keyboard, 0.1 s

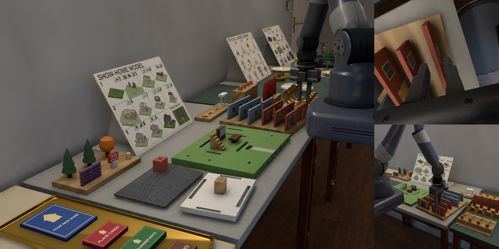R 458 409 1602, 0 100 0, 84 0 -55, 23. Base. Camera 509, 0 30 95, 100 1 0

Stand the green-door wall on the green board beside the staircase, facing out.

> d1 f6
